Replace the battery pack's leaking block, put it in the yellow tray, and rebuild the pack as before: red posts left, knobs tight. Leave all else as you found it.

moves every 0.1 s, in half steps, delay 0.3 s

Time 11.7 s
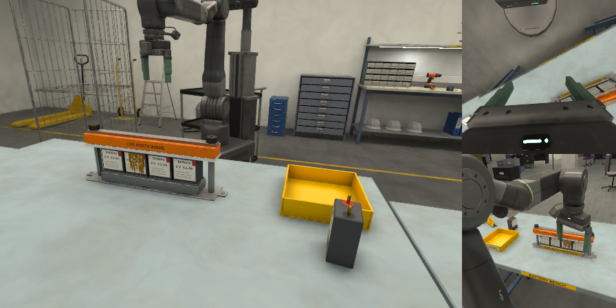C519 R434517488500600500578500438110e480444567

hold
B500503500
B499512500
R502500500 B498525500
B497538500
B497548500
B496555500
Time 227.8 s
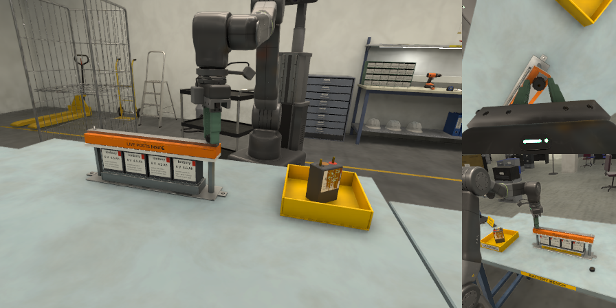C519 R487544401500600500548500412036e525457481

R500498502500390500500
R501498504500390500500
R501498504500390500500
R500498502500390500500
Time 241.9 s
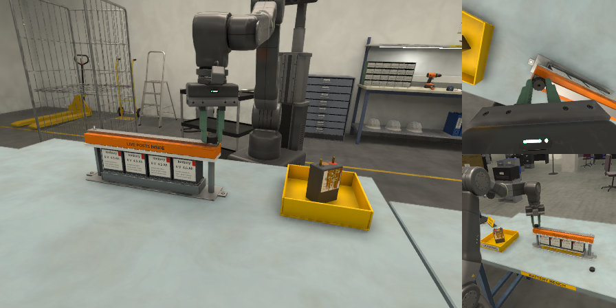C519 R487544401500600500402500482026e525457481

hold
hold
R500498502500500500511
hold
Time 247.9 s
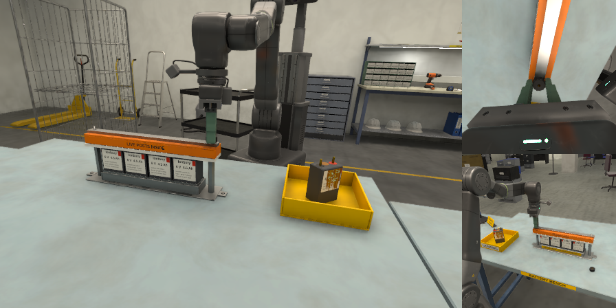C519 R487544401500600500500500600026e525458481

R500498502500610500500
R500498502500604500500
R500498502500590500500
R500498502500582500500
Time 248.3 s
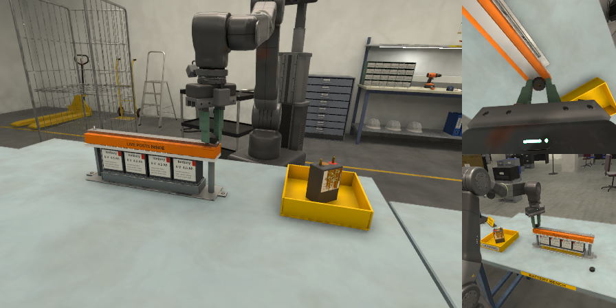C519 R487544401500600500581500559026e525457481

R500498502500580500500
R500498502500580500500
R500498502500580500500
R500498502500578500500
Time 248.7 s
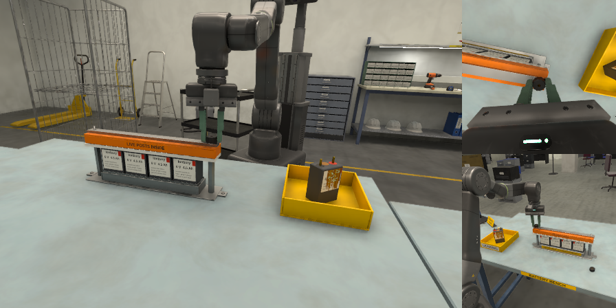C519 R487544401500600500600500495026e525457481

R500498502500578500500
R500498502500580500500
R500498502500580500500
R500498502500578500500
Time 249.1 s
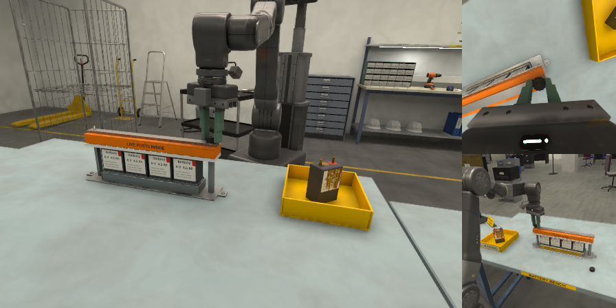C519 R487544401500600500580500440026e525457481

R498498502500578500500
R498498502500580500500
R498498502500580500500
R500498502500580500500
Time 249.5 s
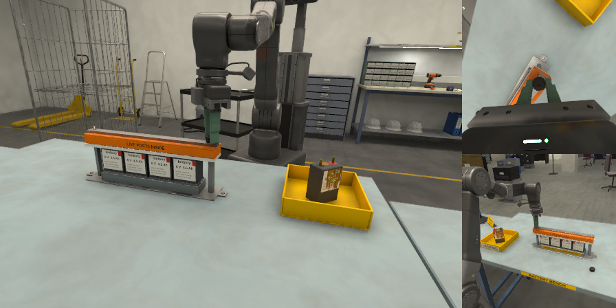C519 R487544401500600500539500408026e525457481

R500498502500580500500
R500498502500578500500
R498498502500578500500
R498498502500580500500
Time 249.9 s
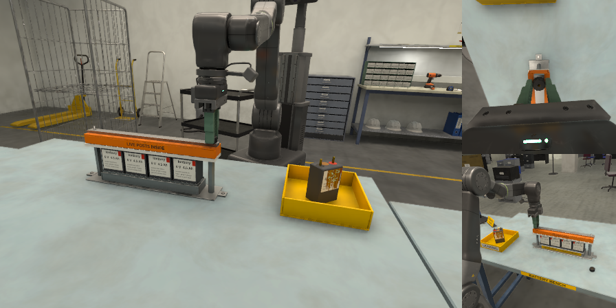C519 R487544401500600500472500404026e525457481

R498498502500580500500
R500498502500578500500
R500498502500580500500
R500498502500578500500
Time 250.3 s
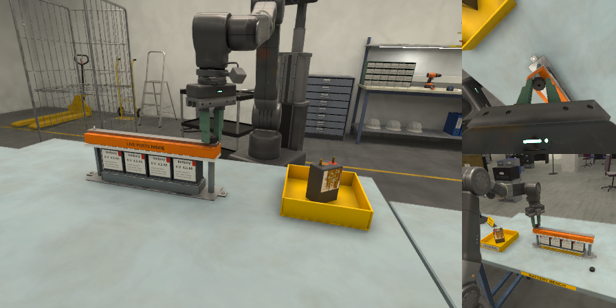C519 R487544401500600500423500436026e525458481

R500498502500576500500
R500498502500560500500
R501498504500530500500
hold
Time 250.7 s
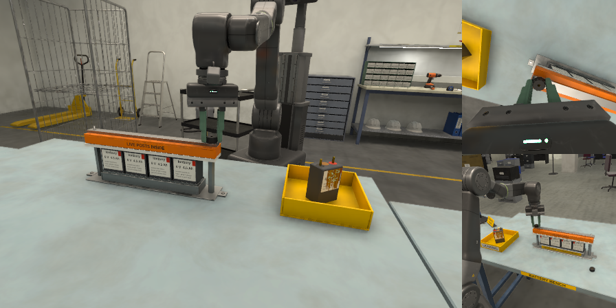C519 R487544401500600500401500489026e525458481

R500498502500498500500
hold
hold
hold
hold
R500498502500498500510
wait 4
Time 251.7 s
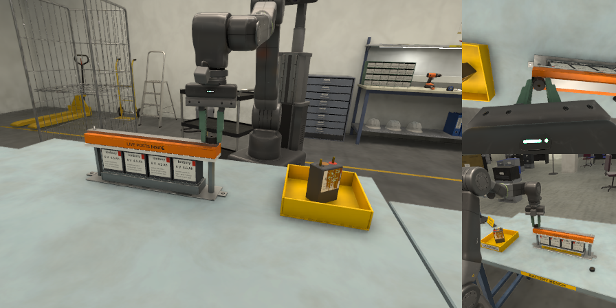C519 R487544401500600500400500508026e525458480

hold
R501498504500492500500
R501498504500470500500
R500498502500446500500
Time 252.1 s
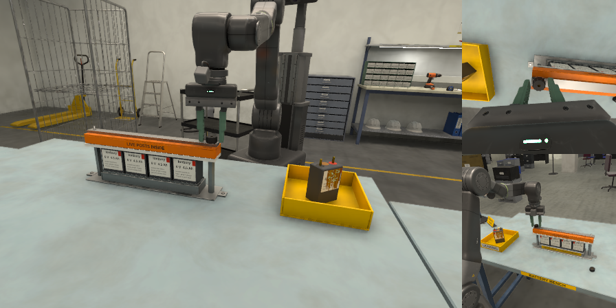C519 R487544401500600500400500507036e525458480

R500498502500426500500
R500500502498418500500
R501498504498424500500
R501498504500442500500
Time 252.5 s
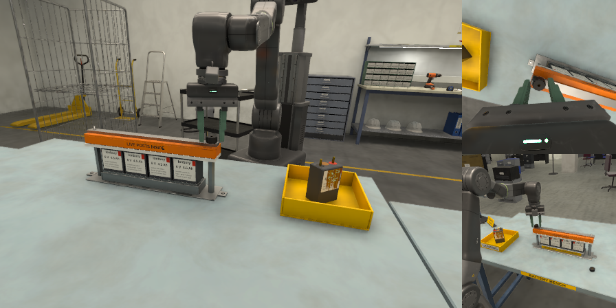C519 R487544401500600501402500478036e525458480

R500498502500470500500
hold
hold
R501498504500500500464
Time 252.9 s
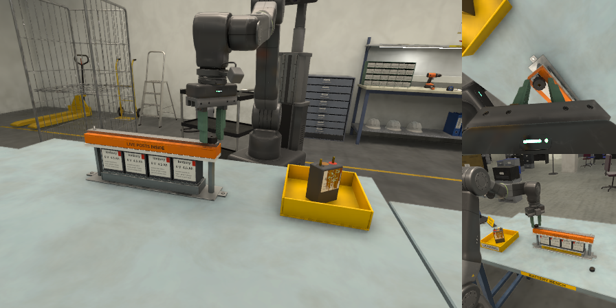C519 R487544401500600500425500434036e525457481

hold
hold
hold
hold
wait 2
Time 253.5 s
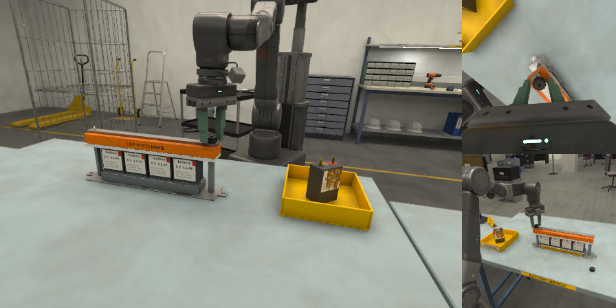C519 R487544401500600500426500433033e525457481

R500500502500518500500
R500500502500544500500
R500500502500558500500
R500500502500558500500
R500500502500542500500
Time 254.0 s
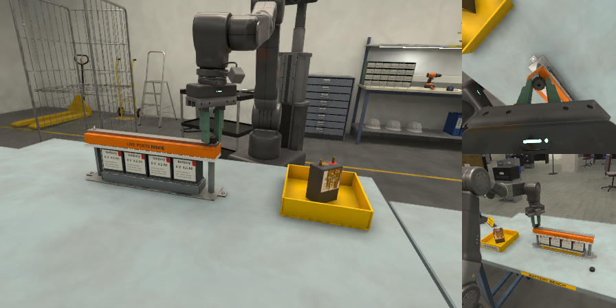C519 R487544401499600500423499436026e525457481

hold
hold
R501500504498504500516
hold
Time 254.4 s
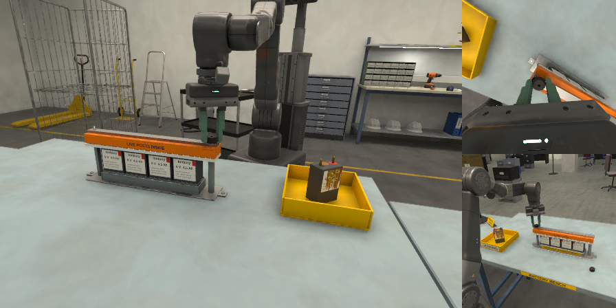C519 R487544401500600500406500466027e525458481

R501500504500504500500
hold
R500496502
R498480502498498500500
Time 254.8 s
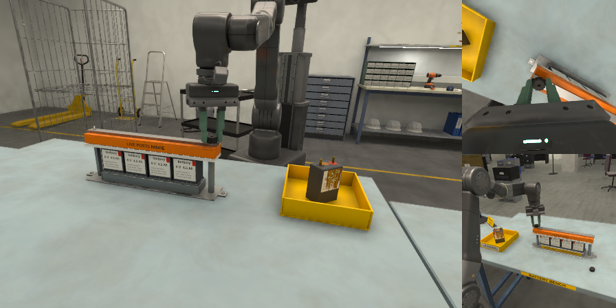C519 R487544401500600500405500468026e525457481

R497458505500490500500
R473454520500472500500
R441468541500452500500
R421486554500440500500
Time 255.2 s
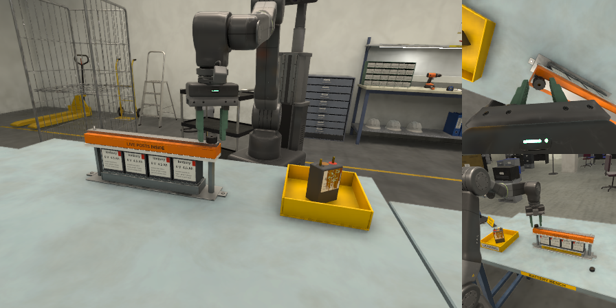C519 R487543401500600500405500469043e525457481

R416500559500436500500
R414506559500436500500
R414508559500436500500
R414508559500436500500
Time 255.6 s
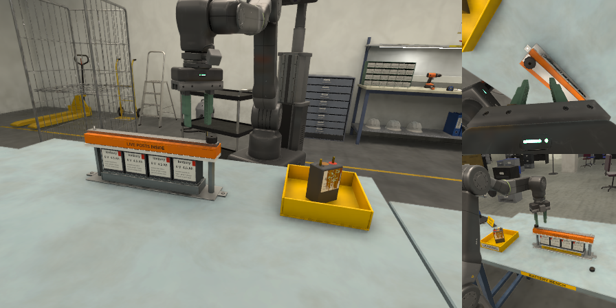C519 R476536408500600500420500440043e522456486

R414506559500436500500
R414506559500436502500
R414508559500436502500
R416508559500436502500
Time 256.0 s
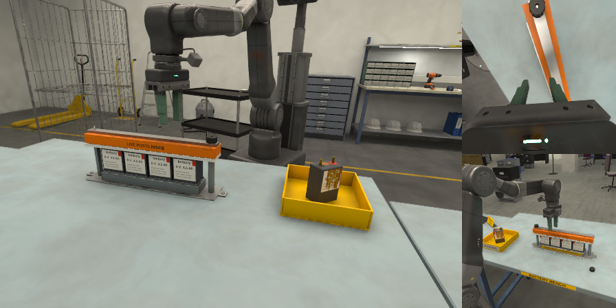C519 R457538420500600500457500410043e515456489

R416508559500436500500
R415508557500436500500
R413508557500436502500
R415514557500436502500
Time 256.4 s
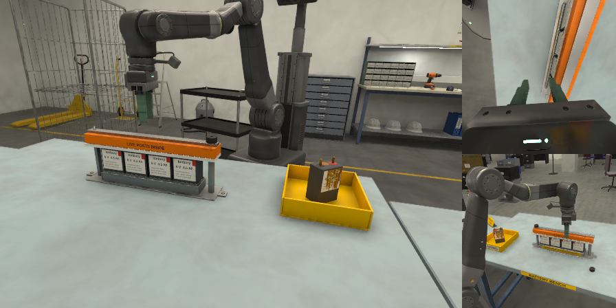C519 R438540433500600499504499400043e506457491

R421526556500436502500
R434550546500436502500
R448574534500436502500
R469590521502436502500
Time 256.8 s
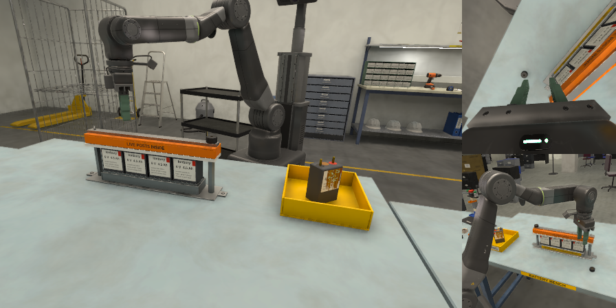C519 R418542445500600499550499413043e495461492

R488596512500438502500
R501582504500448500500
R502560502500462500500
R502532500500476502500
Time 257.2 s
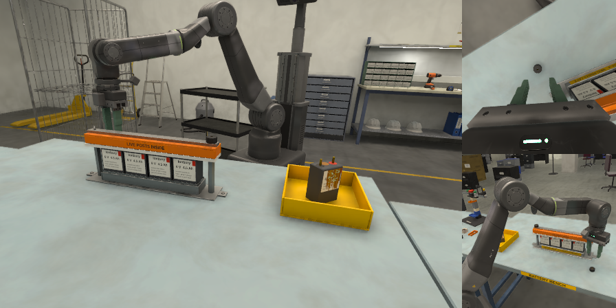C519 R406557453500600500584500446043e485467491

R502510500
hold
hold
hold
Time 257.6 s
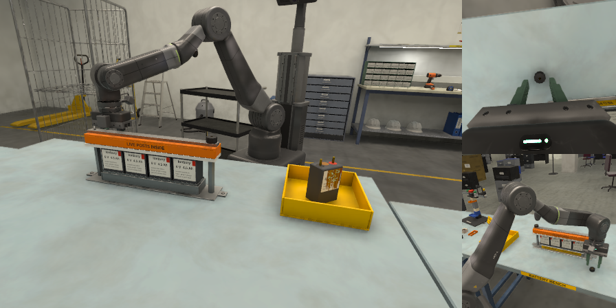C519 R406571453500600500597500474043e481471488

hold
R504498499
hold
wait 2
R504514501
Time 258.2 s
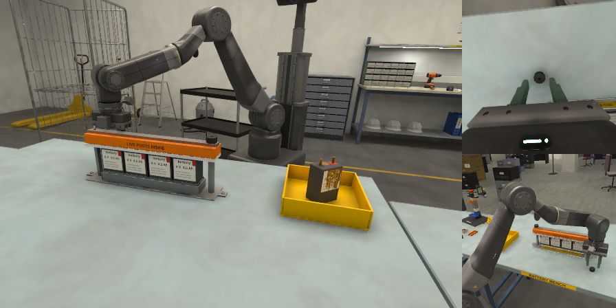C519 R406571453500600500597500475043e481471488

R507528503500502498500
R505530503
R502522502500500500500
R502512502
hold
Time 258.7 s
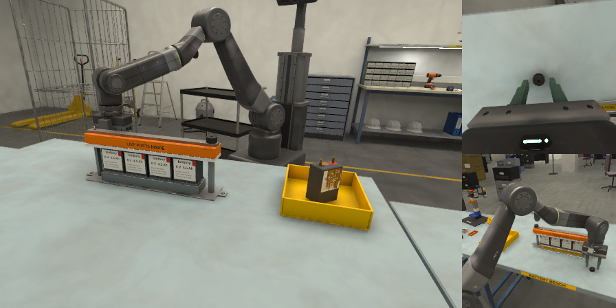C519 R407575453500600500597500474043e481472488

hold
hold
R502498500500500500460
R502498500500500500460
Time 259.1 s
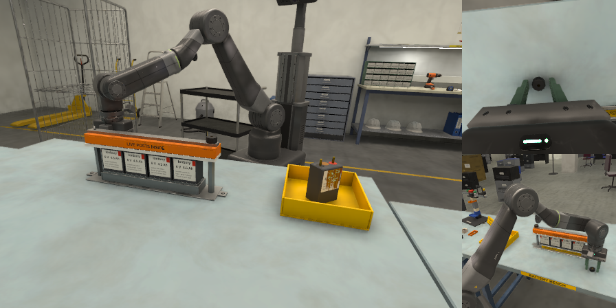C519 R407578453500600500597500474043e480473487

R502498500500500500460
hold
R502500502500500500470
hold
R502488502500492500500
R500466500500476500500
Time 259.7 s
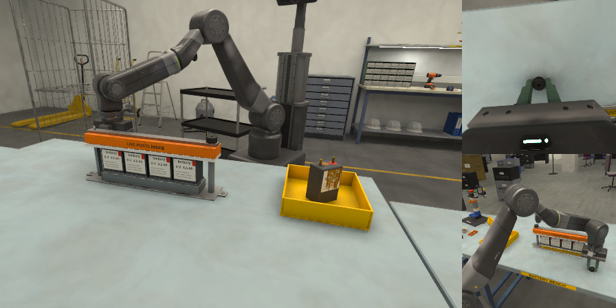C519 R407578453501600500597499474026e480473487

R500442500500454502500
R502426500500428502500
R502418500500412500500
R502416498500408500500
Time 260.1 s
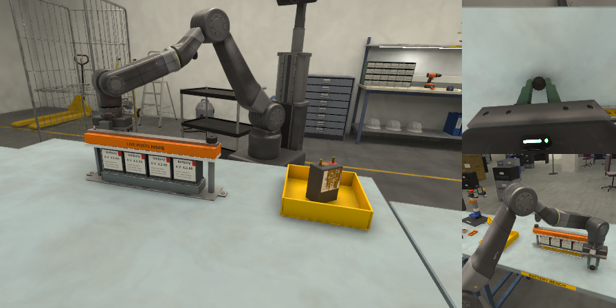C519 R406573453501600500599499487026e480472488

R503420491500406500500
R504420483500406500500
R502428469500406500500
R501438451500406500500
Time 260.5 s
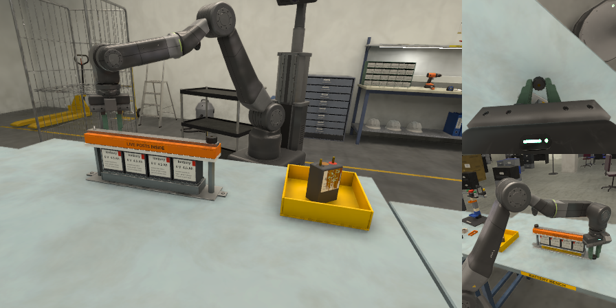C519 R407556453500600500587500550026e485468491

R503454437500408498500
R503470427500408498500
R503482423500406500500
R504488420498406500500
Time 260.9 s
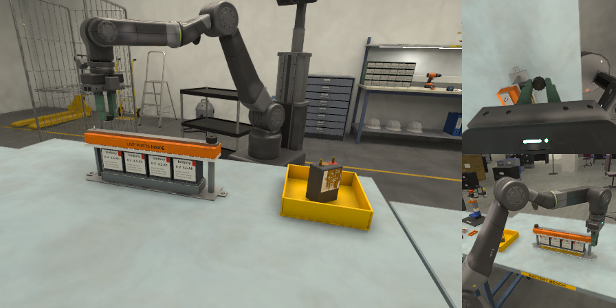C519 R407543446500600500541500591026e487467489

R504496433498418500500
R503506453498438500500
R502510473498462500500
R501504492500484500500
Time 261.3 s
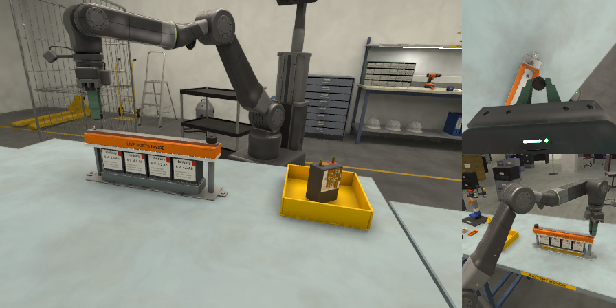C519 R407538429500600501473500596026e485474480

hold
hold
hold
hold
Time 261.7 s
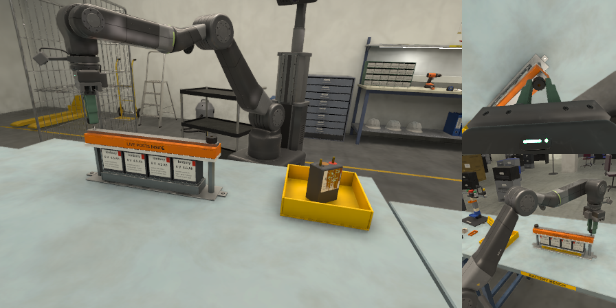C519 R407539422500600500444500583026e483478475

hold
R502500502
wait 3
R502502502
R502508502
R502510502
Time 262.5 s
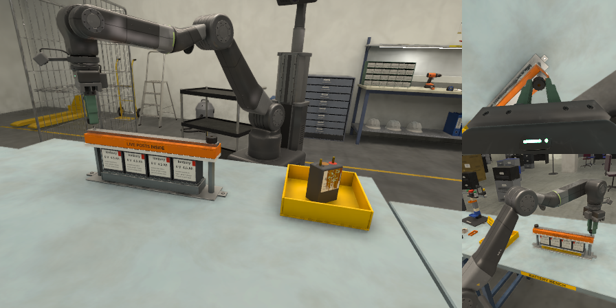C519 R407540422500600501444500583026e483478475

R502512502
R502510502
R502510502
hold
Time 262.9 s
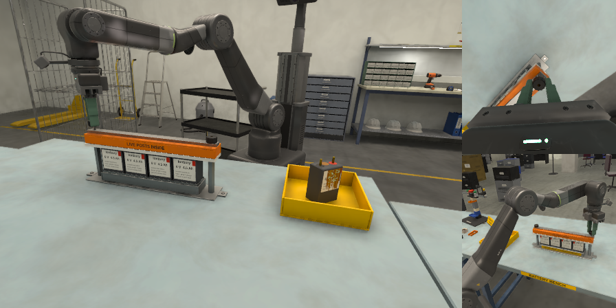C519 R407542422500600501444500583026e483478475

R502504502498500500500
hold
hold
R502504502500530500500
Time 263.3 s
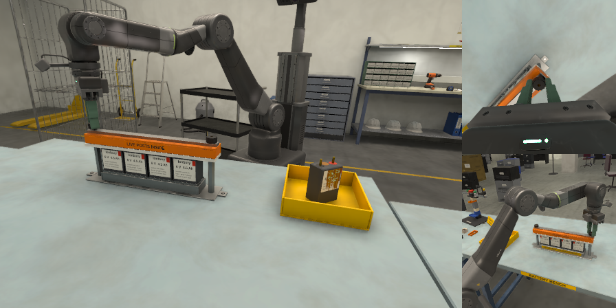C519 R407543422500600500444500583026e483478475

R502504502500564500500
R502504502500588500500
R502504502500602500500
R502504502500610500500
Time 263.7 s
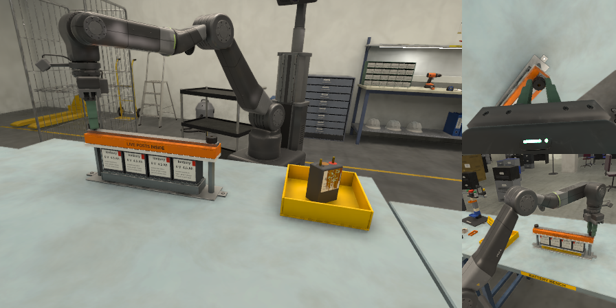C519 R407543422500600500451500587026e483478475

R502504502500612500500
R502504502500610500500
R502504502500610500500
R502504502500612500500
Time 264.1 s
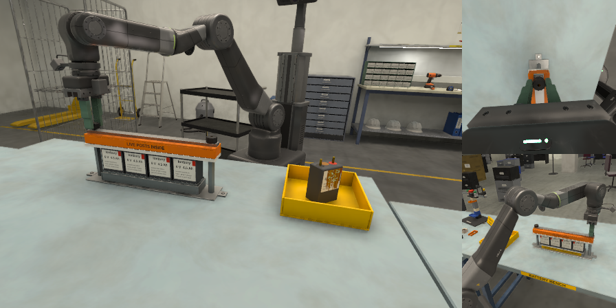C519 R407543422500600500531500595026e483478475

R502502502500612500500
R502502502500610500500
R502502502500610500500
R502502502500612500500
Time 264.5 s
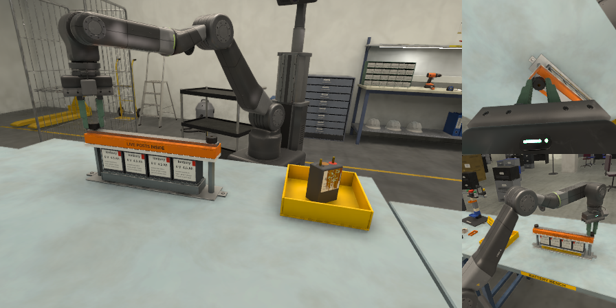C519 R407543422500600500591500541026e483478475

R502502502502612500500
R502502502502610500500
R502502502500610500500
R502502502500612500500
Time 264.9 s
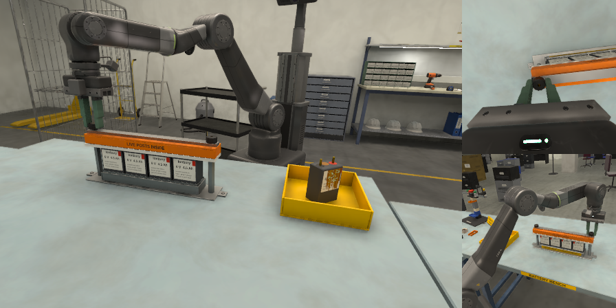C519 R407543422500600500592500461026e483478475

R502502502502612500500
R502502502500610500500
R502502502500610500500
R502502502500612500500
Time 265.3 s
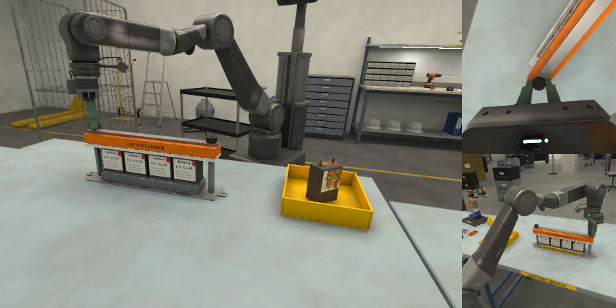C519 R407543422500600500534500406026e483478475

R502502502500612500500
R502502502500610498500
R502502502500610500500
R502502502500612500500
